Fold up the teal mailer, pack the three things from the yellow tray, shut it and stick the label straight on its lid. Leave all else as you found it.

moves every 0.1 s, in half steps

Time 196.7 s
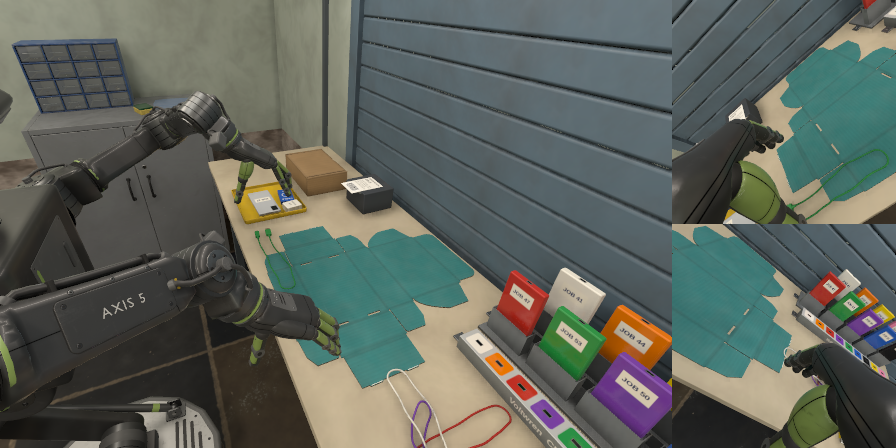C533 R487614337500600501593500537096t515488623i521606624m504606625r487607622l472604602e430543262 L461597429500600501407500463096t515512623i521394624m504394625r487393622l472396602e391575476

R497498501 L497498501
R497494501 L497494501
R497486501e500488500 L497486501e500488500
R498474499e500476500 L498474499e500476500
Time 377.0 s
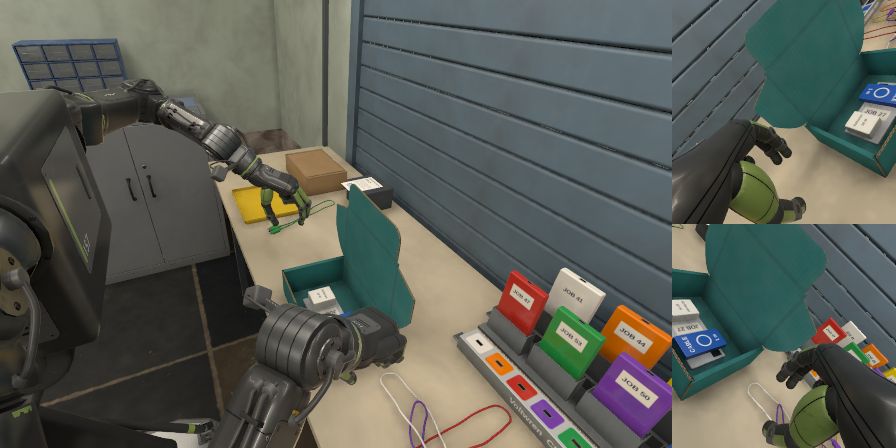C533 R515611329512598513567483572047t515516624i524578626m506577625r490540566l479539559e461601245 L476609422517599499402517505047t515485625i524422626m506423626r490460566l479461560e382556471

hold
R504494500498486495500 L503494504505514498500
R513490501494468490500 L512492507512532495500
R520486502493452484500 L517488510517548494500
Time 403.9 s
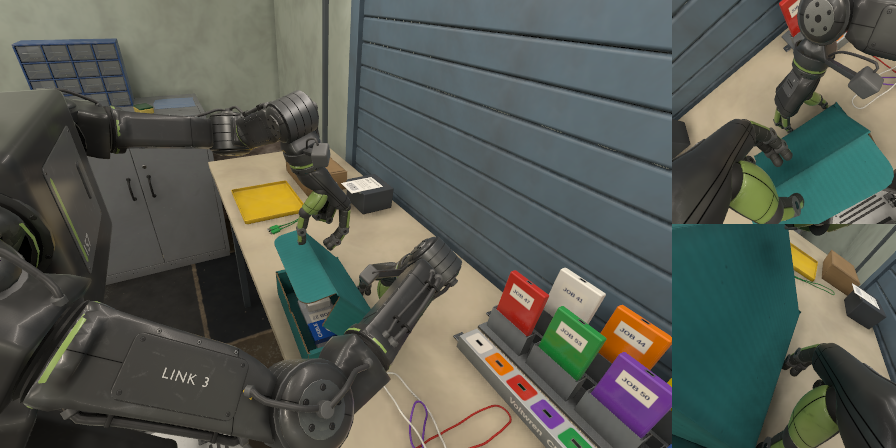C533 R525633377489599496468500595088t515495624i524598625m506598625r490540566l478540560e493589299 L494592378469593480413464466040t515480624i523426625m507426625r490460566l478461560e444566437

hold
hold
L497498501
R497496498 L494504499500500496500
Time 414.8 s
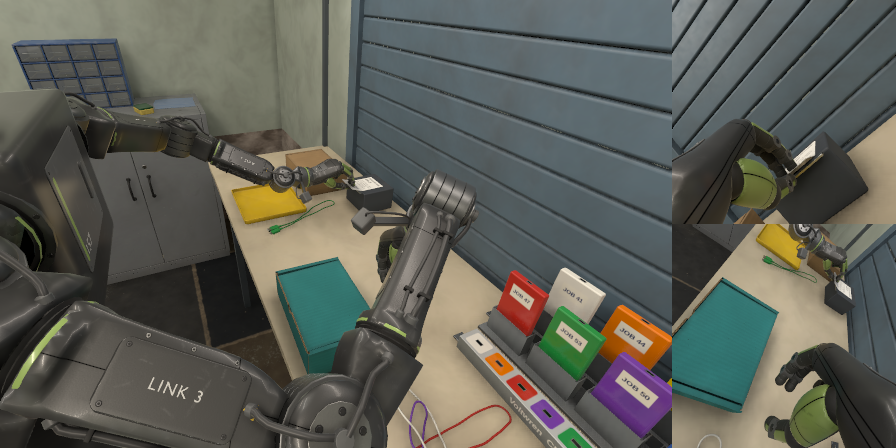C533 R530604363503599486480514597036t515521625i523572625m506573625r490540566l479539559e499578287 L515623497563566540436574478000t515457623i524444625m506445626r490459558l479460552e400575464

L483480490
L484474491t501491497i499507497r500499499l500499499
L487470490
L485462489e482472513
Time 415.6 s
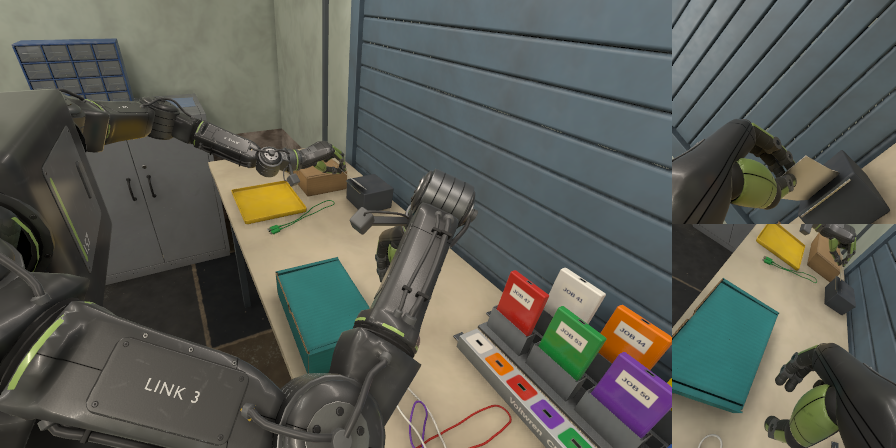C533 R529604363503599486480514597036t515521625i523572625m506573625r490540566l479539559e499578287 L508606492563566541437574478000t515457623i524446625m506447625r490458556l478458551e390565469

L493468430501500494500
L500486406500500491500e508506498
L501494395500498491500e519512495
L500498390500498491500e525522491
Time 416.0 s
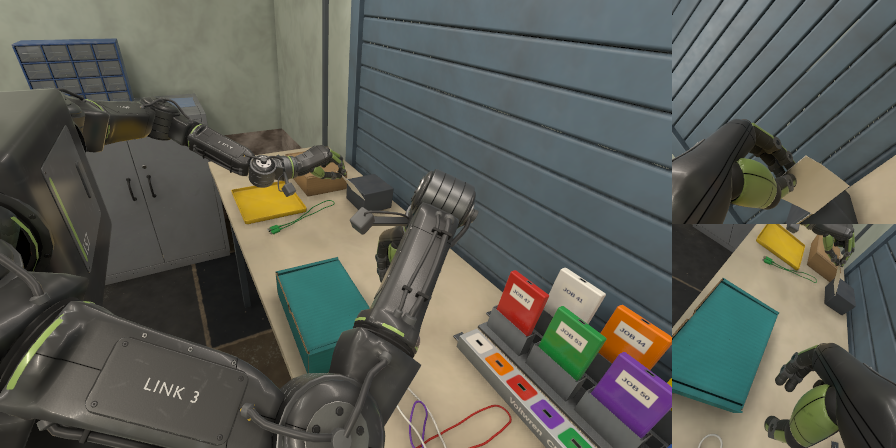C533 R529604363503599486480514597036t515521625i523572625m506573625r490540566l479539559e499578287 L507603472567562541441578478000t516457623i524446625m506447625r490458556l478458551e390566469

L499500387500498491500e532530488
L500498390501498489500e539534483
L500498390500500488500e544536479
L500498388500500488500e549540474
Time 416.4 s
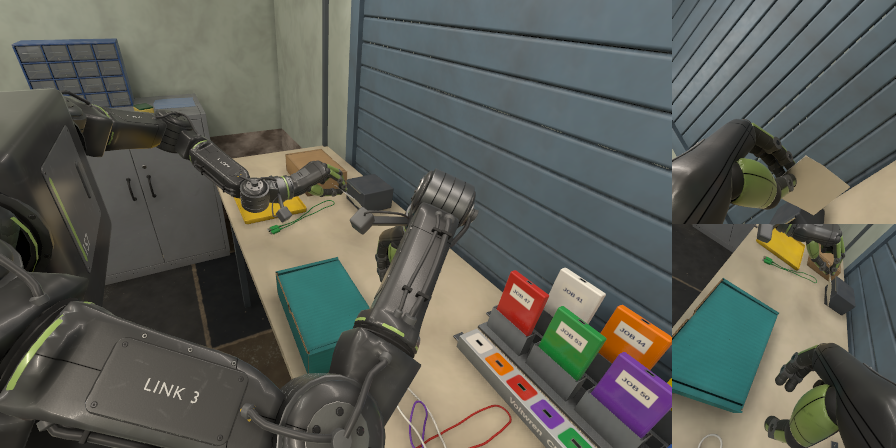C533 R529604363503599486480514597036t515521625i523572625m506573625r490540566l479539559e499578287 L507603448571557542448582477000t516457623i524446625m506447625r490458556l478458551e398573465

L500500390501498489500i498505497m500505497r500499500e554544468
L500498390501498489500e556546460
L500498390500498491500e559548452
L500500390500498491500e560546446
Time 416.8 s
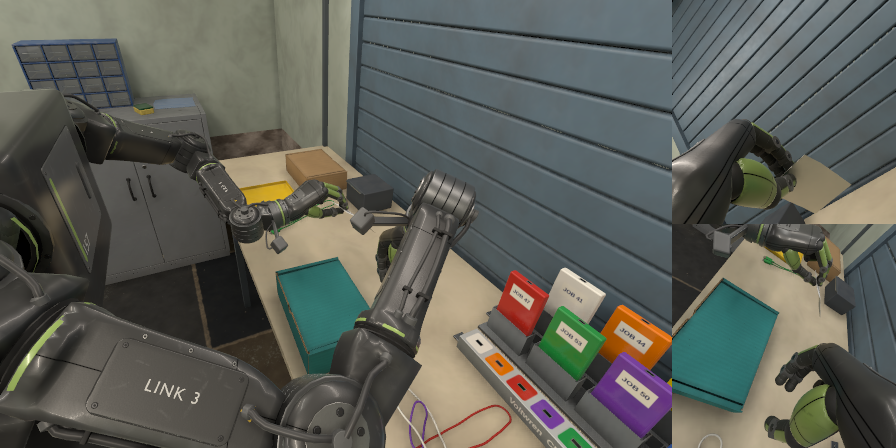C533 R529604363503599486480514597036t515521625i523572625m506573625r490540566l479539559e499578287 L507603424574551543455586476000t515457623i523445624m506447625r490457556l478458551e409583457

L499500392501498489500e559546439
L500498390501498489500e558546434
L500500393499500490500e554544427
L500498393500500488500e551538421
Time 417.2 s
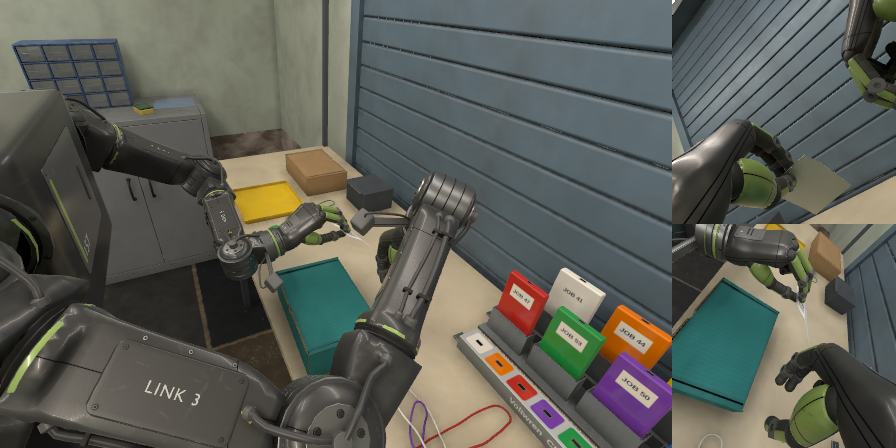C533 R529604363503599486480514597036t515521625i523572625m506573625r490540566l479539559e499578287 L507603400578545544462589476000t515457623i523445624m506447625r490457556l478458551e422593443

L499498392501498489500e540546412
L497498402500498491500e518554414
L496500425501500494500e501548428
L498498455500500496500e496530454
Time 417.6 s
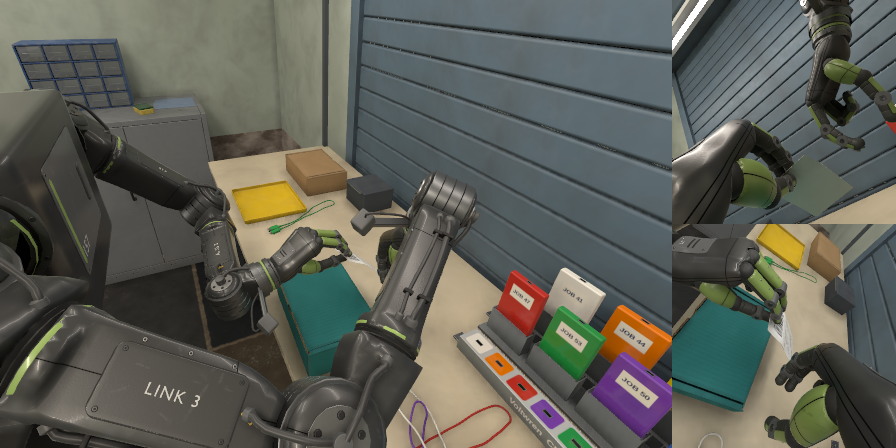C533 R529604362503599486480514597036t515521625i523572625m506573625r490540566l479539559e499578287 L507603381580540545467591476000t515457623i523445624m506447625r490457556l478458551e427603425

hold
L498500499
Lt500490496m499505498
R497498501 L497498501
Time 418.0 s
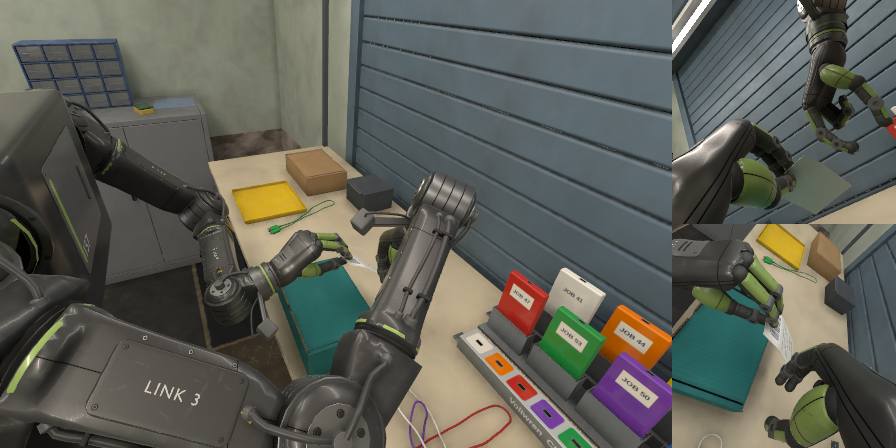C533 R529604363503599486480514597036t515521625i523572625m506573625r490540566l479539559e499578287 L507603380580540545468591475000t515457623i523445624m506447625r490457556l478458551e427605422

hold
hold
L495498504
hold
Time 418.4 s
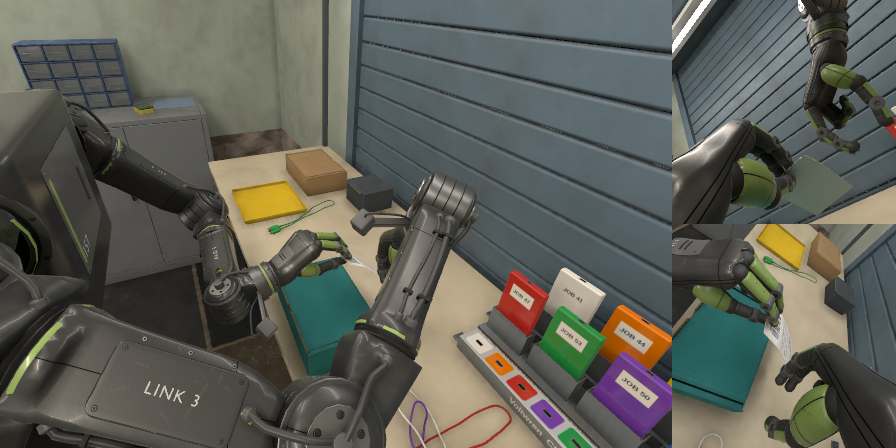C533 R529604363503599486480514597036t515521625i523572625m506573625r490540566l479539559e499578287 L507603380580540545468591476000t515457623i523445624m506447625r490457556l478458551e426605422

hold
hold
B497500500
B487500500
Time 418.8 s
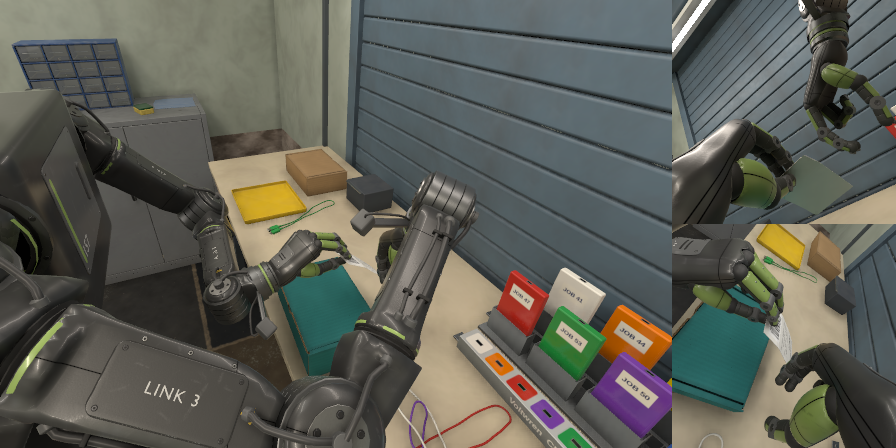C533 R529604362503599486480514597036t515521625i523572625m506573625r490540566l479539559e499578287 L507603380580540545468591475000t515457623i523445624m506447625r490457556l478458551e426605422

B473500500
L488494498 B463500499
Lt499491497 B465500499
B478500499
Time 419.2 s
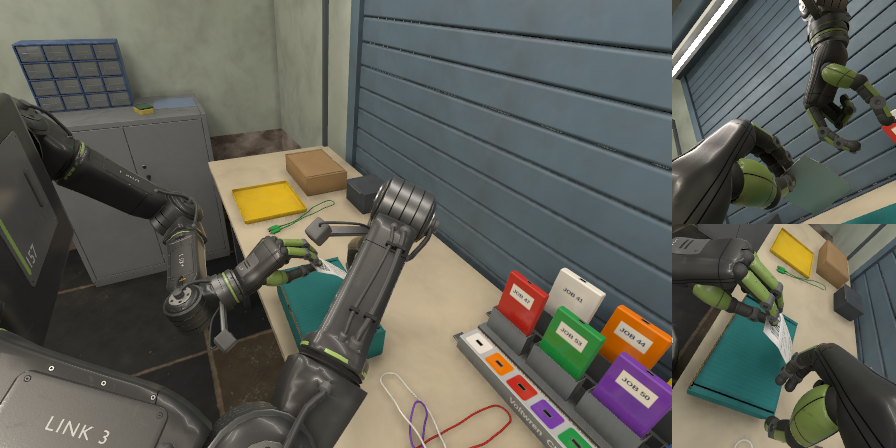C533 R514603355504599487480514597036t515521625i523572625m506573625r490540566l479539559e487578280 L491602373580539545469592476000t515457623i523445624m506447625r490457556l478458551e414605417

hold
hold
hold
hold
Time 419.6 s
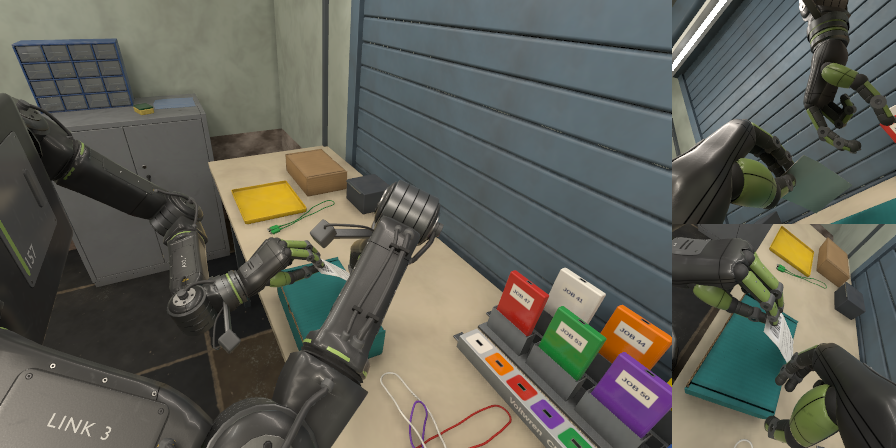C533 R517605357502599486480514597036t515521625i523572625m506573625r490540566l479539559e485578281 L495604375580541545467591475000t515457623i523445624m506447625r490457556l478458551e412605416

hold
hold
hold
hold
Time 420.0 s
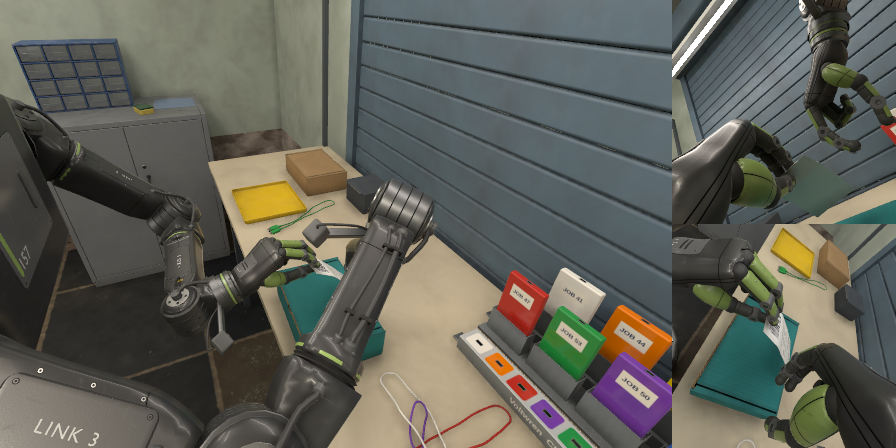C533 R515604355503599486480514597036t515521625i523572625m506573625r490540566l479539559e485578280 L492603374580540545468592476000t515457623i523445624m506447625r490457556l478458551e412605416

hold
hold
L496504500508502502500
L495510497517504507500
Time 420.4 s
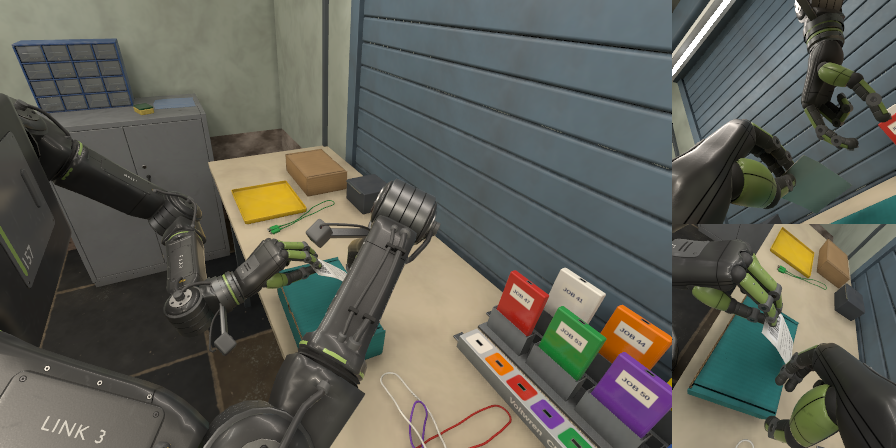C533 R515604356503599486480514597036t515521625i523572625m506573625r490540566l479539559e485578280 L493604374580539546466592480000t515457623i523445624m506447625r490457556l478458551e412605417

L496516500520506509500
L497520501518506508500
L497524501510504506500
R497498501 L496526500
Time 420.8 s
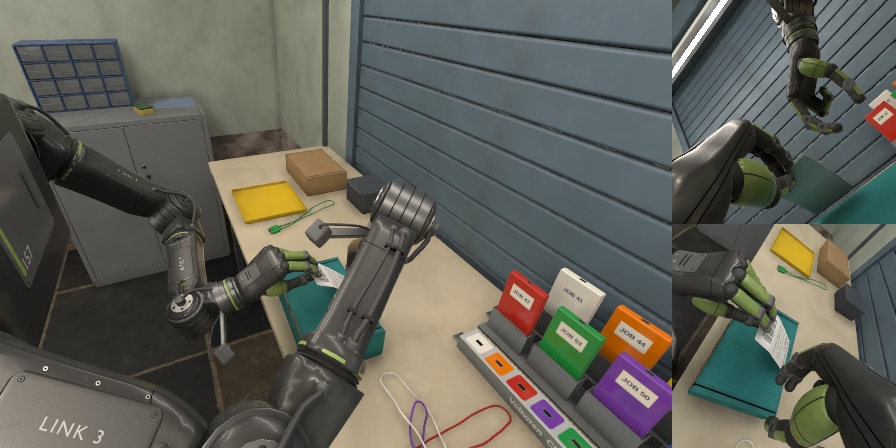C533 R515604356503599486480514597036t515521625i523572625m506573625r490540566l479539559e485578280 L493609374579539547461592491000t515457623i523445624m506447625r490457556l478458551e411604418

L492526498500500504500
L489524496498500508500
L489522496495500509500e497504498
L488522498494500510500e498502499
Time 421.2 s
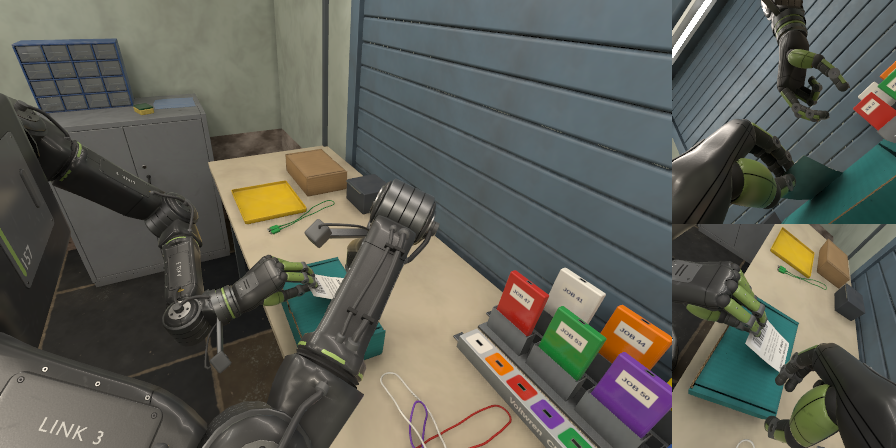C533 R515604356503599486480514597036t515521625i523572625m506573625r490540566l479539559e485578280 L491615373577544546456589489000t515457623i523445624m506447625r490457556l478458551e410606418

L487522495495500513500
L486522497495500513500
L488516498495500513500
L491512500496500511500
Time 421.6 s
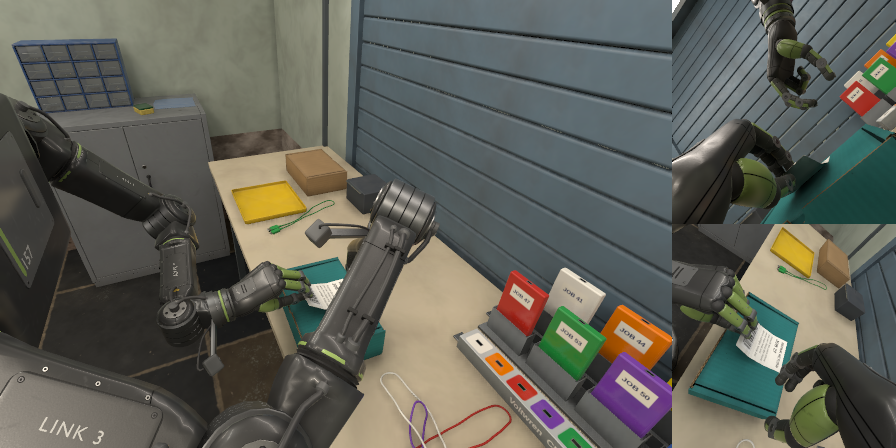C533 R515604356503599486480514597036t515521625i523572625m506573625r490540566l479539559e485578280 L489620372572553545447584486000t515457623i523445624m506447625r490457556l478458551e408607417

L494508499
L496502500499500502500
hold
hold
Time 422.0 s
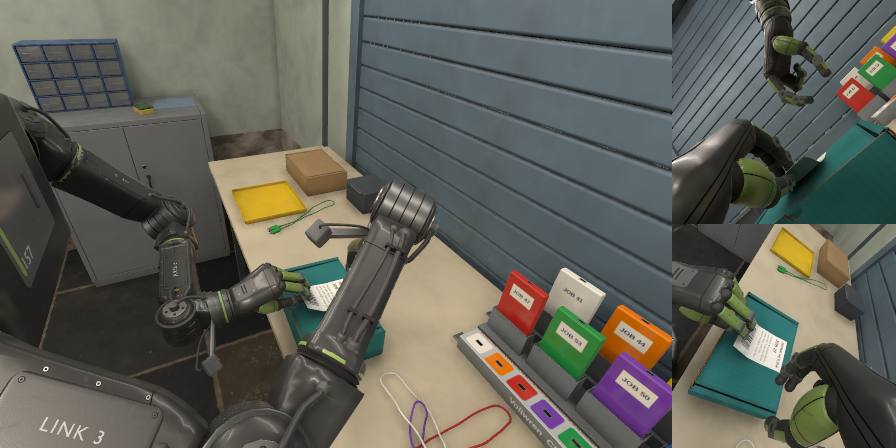C533 R515604356503599486480514597036t515521625i523572625m506573625r490540566l479539559e485578280 L488621372571555544445582485000t515457623i523445624m506447625r490457556l478458551e408608417

R489506512 L496496503498502499500
R479516525 L496496503498504499500
R470526541 L495498504500504500500
R465532551 L495498504
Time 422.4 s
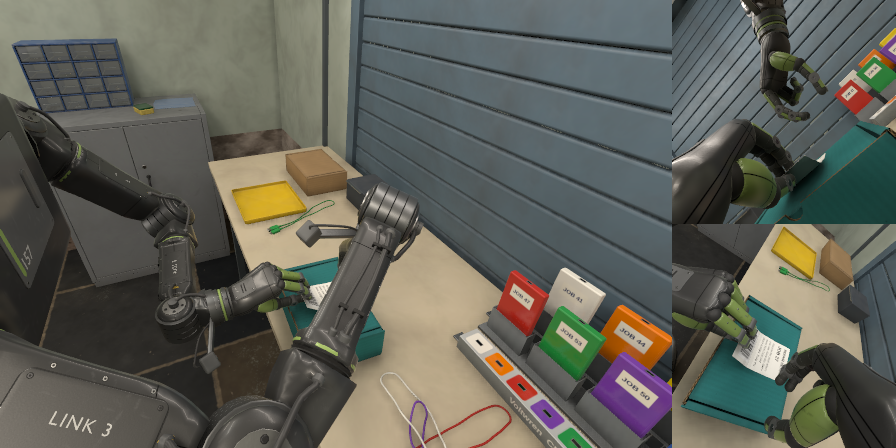C533 R511609362503599486480514597036t515521625i523572625m506573625r490540566l479539559e485580283 L488621372572555542445582486000t515457623i523445624m506447625r490457556l478458551e407607419

R461536554 L495498504500502500500
R463536550
R471536539
R482538524500498500500
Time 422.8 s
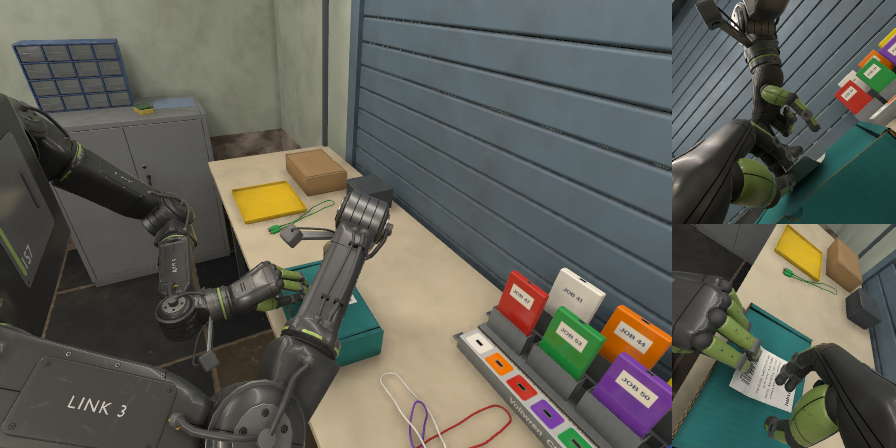C533 R504617372503599486480514597036t515521625i523572625m506573625r490540566l479539559e482585290 L488621373572555542445582486000t515457623i523445624m506447625r490457556l478458551e407607419

R492536510
R496532503
R498526499
R498518499
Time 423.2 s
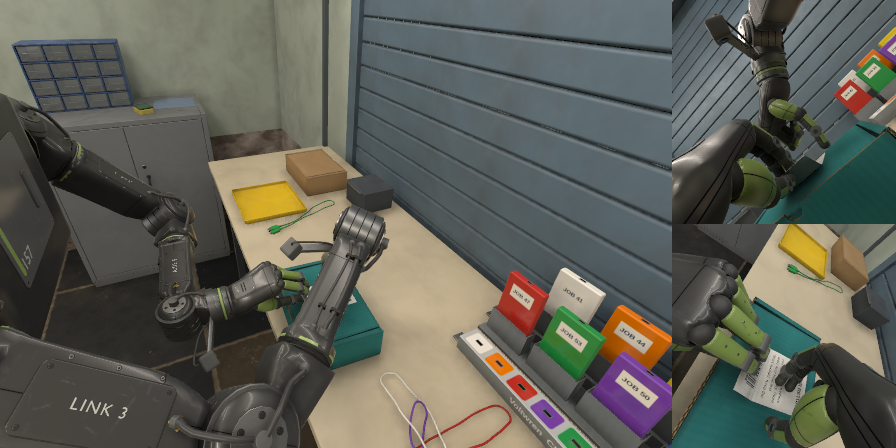C533 R504623373503599487479513597036t515521625i523571625m506572625r490540566l479539559e481588290 L488621373572555542445582486000t515458624i523445624m506447625r490457556l478458551e407607419

R499516497 Lt498490496i500505499
R497518496i500502501
hold
Ri501504502m500503501
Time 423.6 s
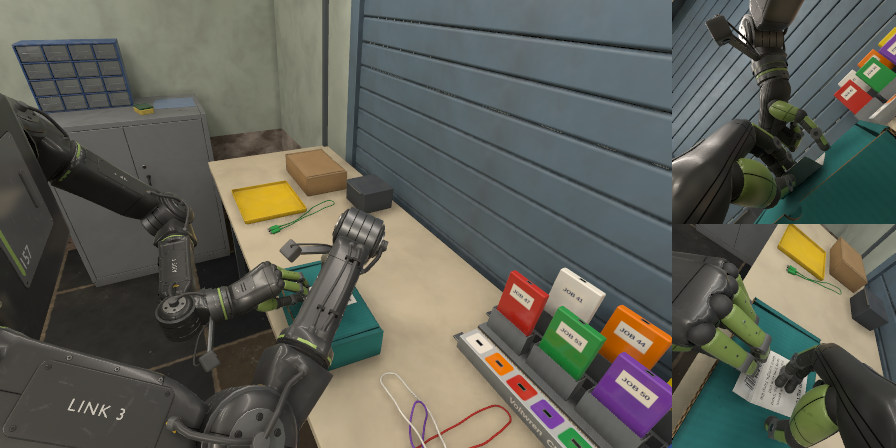C533 R504624374503599488479512597034t515521625i523569624m506571625r490540566l479539559e480588290 L488621373572555542445582486000t515458624i523446625m506447625r490457556l478458551e407607419

R499516493i501505502
Ri501506502
R499518493i500507502m500503501 Lt499492497i499504498m500504498
R499520493i500508502m500503501 L500494500t500497499i500501499m500501499
R499524493 L500492500t500501500i500499500m500499500
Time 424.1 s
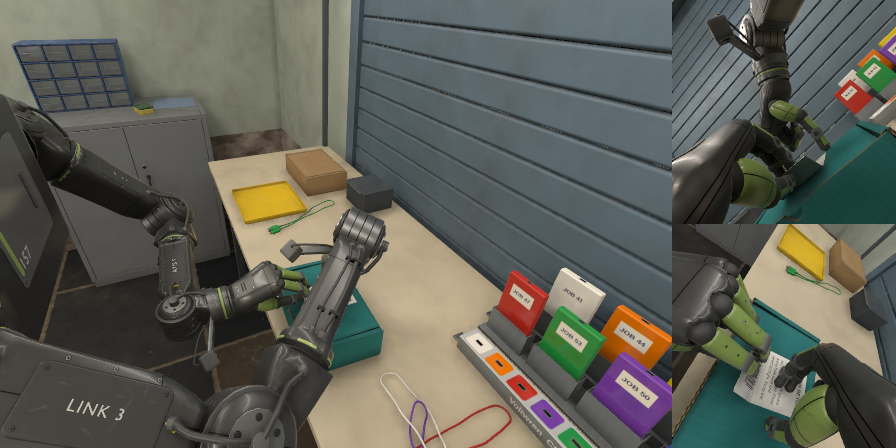C533 R504624374502599489479512597034t515521625i524569625m506572625r490540566l479539559e480588290 L488621373572555542445582486000t515458624i524445624m506447625r490457556l478458551e407607420

Ri500509502m500503501 L502490501t500503500i500497500m500497500
Ri500510502 L503490502t500500499i500499500m500499500
Ri500511502 L503490502t500501499i500497500m500497500
Ri500512502m500504501 L502490501t499505500i500494501m500493500r500501501l500500501
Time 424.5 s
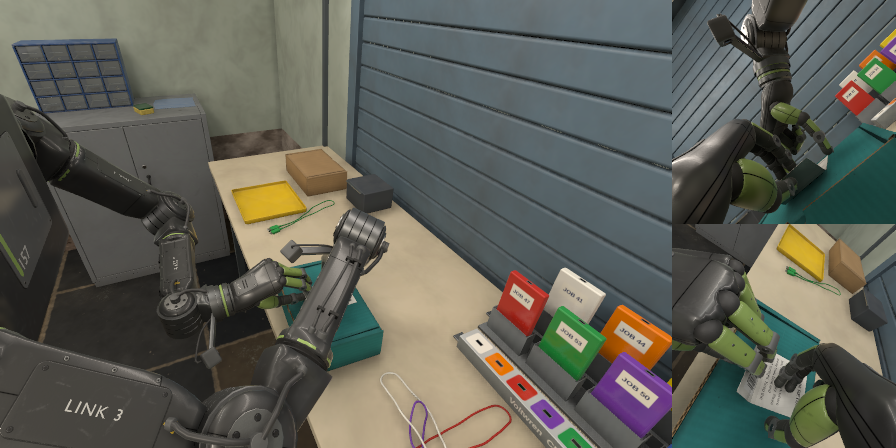C533 R504624374502599489479511597034t515521625i524569625m506572625r490540566l479539559e480588290 L489620373572555542445582487003t515462624i523443624m506445625r490457556l478458551e407606420

L496492500t499512500i500490501m500488500r500502503l500502504
Ri500513501 L489492496t499513499r500503504l501503504
Ri500514501 L479492493t499510499r500501506l501501503
L470490488i500498500e496502500
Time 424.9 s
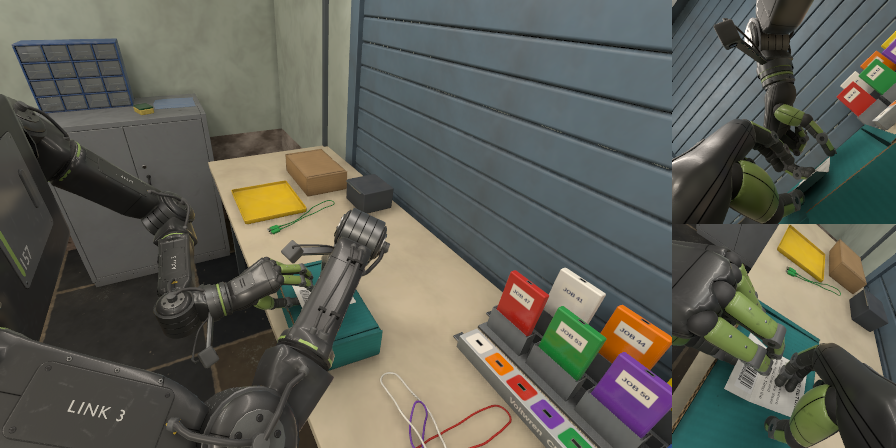C533 R504624374502599489479511597035t515521625i524571625m506572625r490540566l479539559e480589290 L487619373572555542445583487030t517478624i523434625m506433625r490459562l478460555e407607420

Ri500514502 L458490486r500501503l500500502e493504501
Ri500513502m500504502 L452492483t497499499m501500500r500501503e489508499
L452492483t496498499r500500502l500500502
L460490485t496497499r500500502
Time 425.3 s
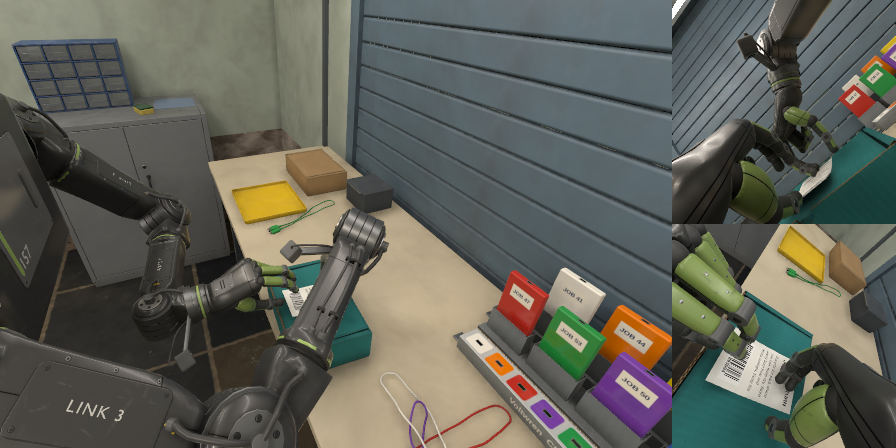C533 R504623374502599489479511597038t515521625i524574625m506574625r490540566l479539559e480589290 L480618371573554542446583487030t515478624i523433625m506433625r490460565l478460557e405608420

L478494495t500496500l501500502
Ri499509501 Lr500500501
Ri499508501m501501501
L503502502t501499501l500501501
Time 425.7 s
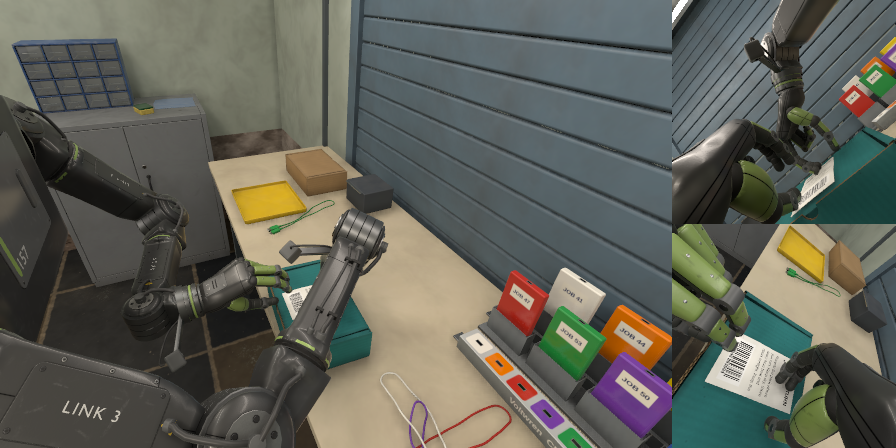C533 R504623374502599490479511597039t515521625i524575626m506574626r490540566l479539559e480589290 L477617370572555542445583487026t515474624i523433625m507433625r490460566l479460559e404608420

R501524494i499507501m501501501 L502500505
R499512493 L494496524
R496500491i500506501m500501501 L485490547
R483490489494502499500i500504501 L480484569e471474564
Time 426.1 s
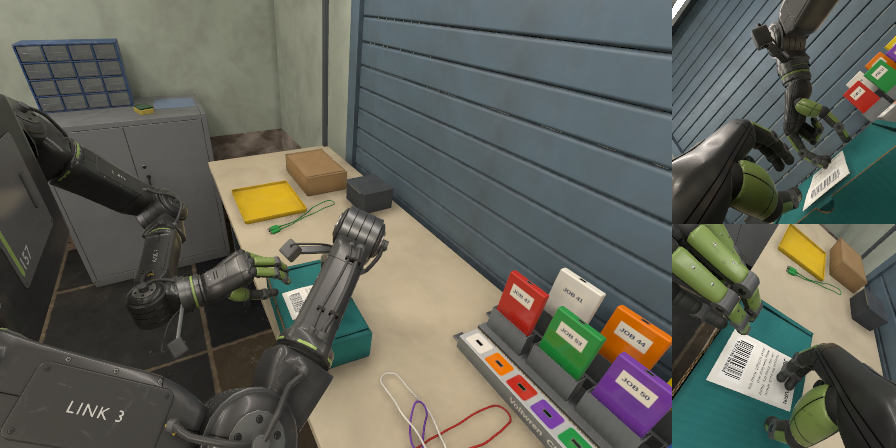C533 R503623373502599487480513597041t515521625i523579626m507575626r490540566l479539559e480588290 L476616377572555542445582486026t515474625i523433625m507433625r490460566l478461559e401607425

R467482489i501501501m500499500 L476478580498502499500t500505500i500494500m500494500e462462577
R449482485498502499500i501496500m500498499 L473474586495504497500t500517500i500483500m500482500e450456582
R437488481i500493499 L473472586491506495500t500528500i500473500m500473500e441448582
R434494479498502499500 L477472586489506496500e436442579
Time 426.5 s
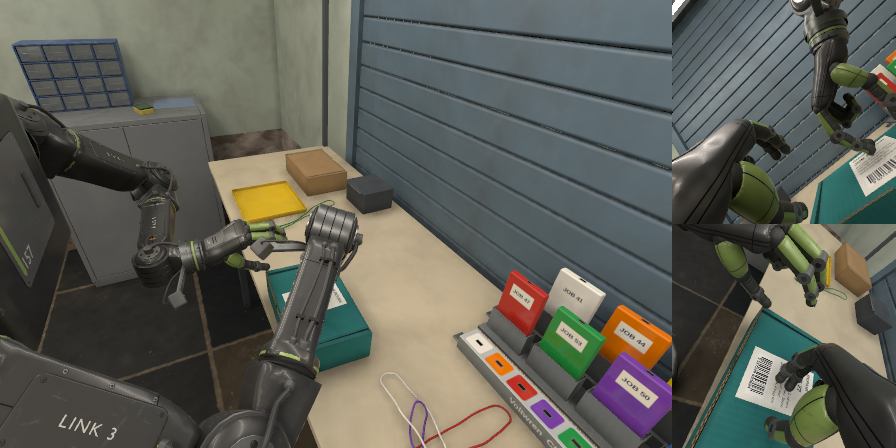C533 R492620369503599487481514597038t515521625i524575626m507573626r490540566l479539559e479590285 L471611396575556536446583484070t515495625i524410626m507410626r490460566l478461559e391598442

R437496481i500497499 L480474585487506495500e432436569
R453504485 L484478574489506496500e438442555
R471514491 L487480557492504498500e451452539
R485520494 L492488530497502498500
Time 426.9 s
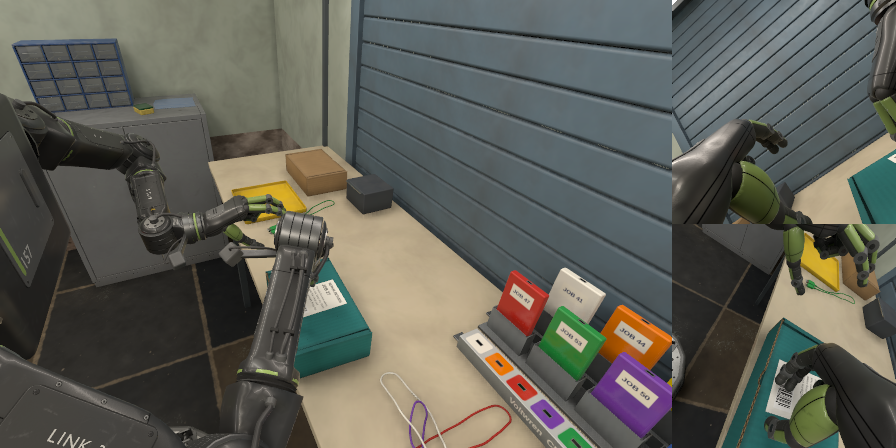C533 R483622367503599486481514597037t515521625i524573626m507573626r490540566l479539559e477593281 L468606410577556529447583480083t515503625i524405625m507405625r490460566l478461559e377585455

R495520497502502501500
R507516499
R515510502500500500500
R525510505 L498500499
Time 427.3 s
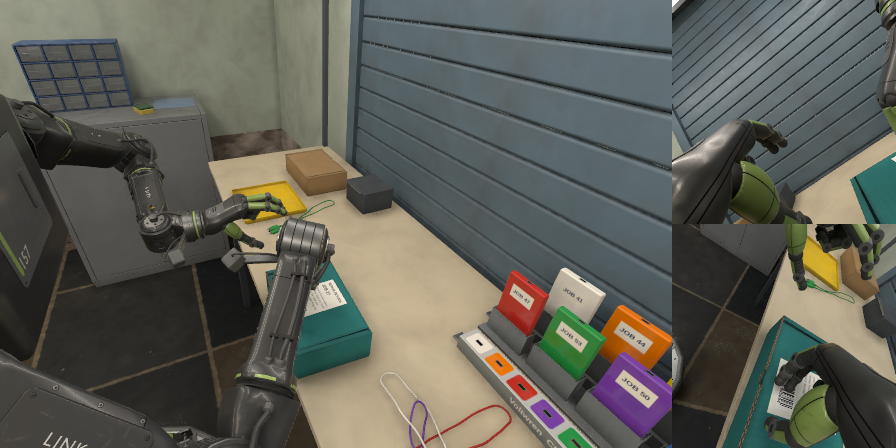C533 R484624367503599487482513597036t515521625i524571625m507571625r490540566l479539559e476594281 L467606410578556529448583480083t515503625i524405625m507405625r490460566l478461559e376584455

R532510509m499502501 L500500500
R535508508
R535508508
R533508507i499504501m500504501
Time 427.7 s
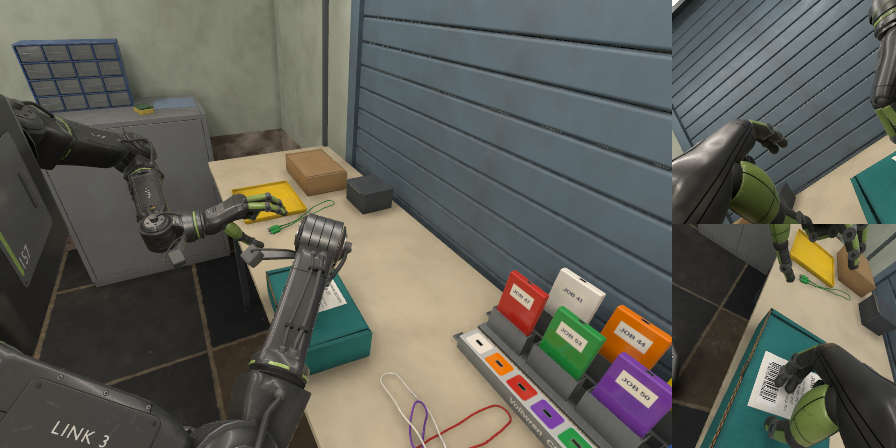C533 R491624370502599487481513597034t515521625i524570625m506570624r490540566l479539559e477593284 L467606410578556529448583480083t515503625i524405625m507405625r490460566l478461559e376584455

R531504506i499505501
R523488504m500504502
R514472499498502499500i500505501m500504502
R507456488501504498500i500501501m500501501
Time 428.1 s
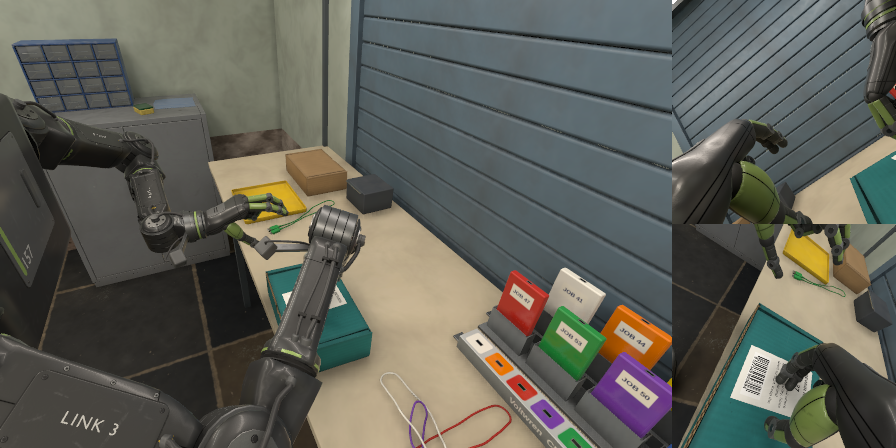C533 R496621371502599487482514597039t515521625i523575626m506575626r490540566l479539559e479590286 L468607411578556529448583480083t515503625i524405625m507405625r490460566l478461559e376584455

R506450469503510499500t500494500i501504500m500504499
R511450440507518499500t500482500i500515499m500515499
R516450413512526500500t500478500i500520499m500520499
R518450402513530501500
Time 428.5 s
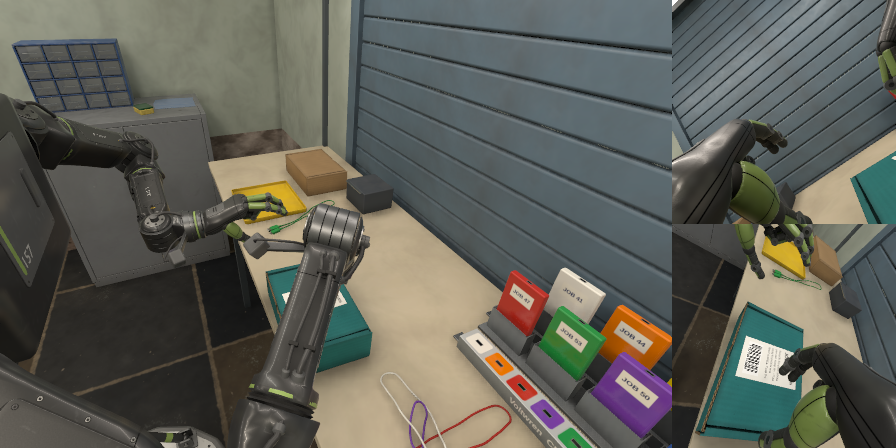C533 R498610357501600493498507600075t515502625i523592626m506592625r490540566l479539559e479588273 L467606410578556529448583480083t515503625i524405625m507405625r490460566l478461559e376584455

R517450404511530501500
R515456415511526501500
R513464432508520502500m500501500
R505480462503512502500
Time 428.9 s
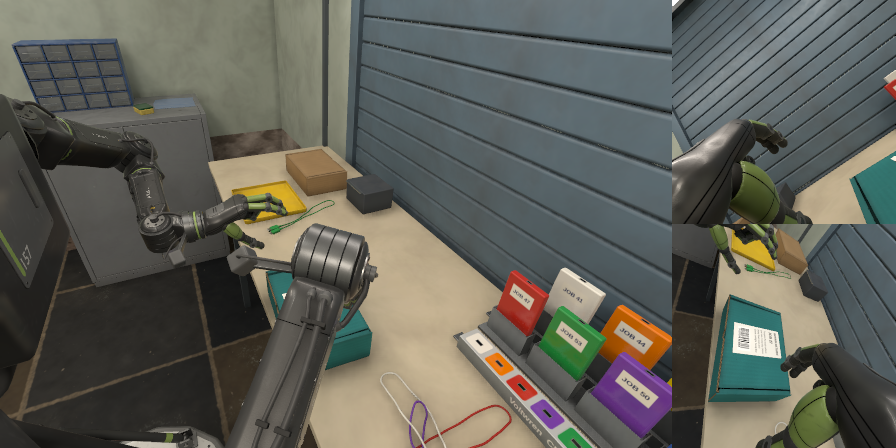C533 R502601340500600500516500599083t515498625i523595625m506596625r490540566l479539559e475585254 L468606410578556529448583480083t515503625i524405625m507405625r490460566l478461559e376584455

R500492488
hold
R499498502
hold
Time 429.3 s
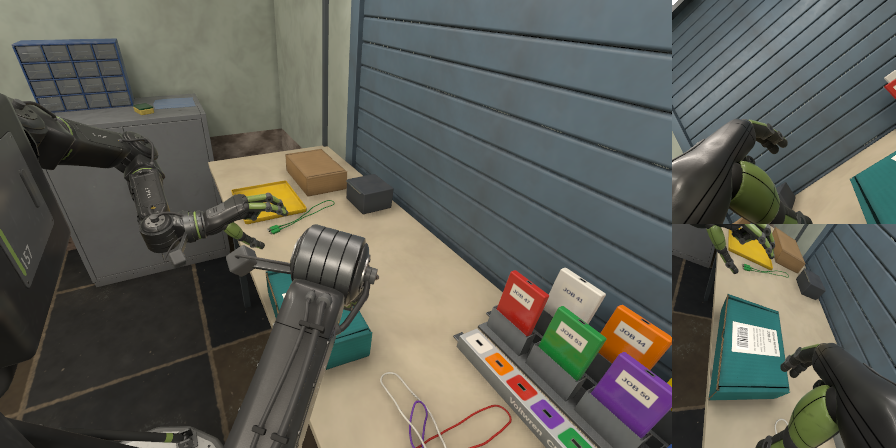C533 R502601340500600500516500599083t515498625i523595625m506596625r490540566l479539559e474585253 L468606410578556529448583480083t515503625i524405625m507405625r490460566l478461559e376584455

hold
hold
L497498496
hold
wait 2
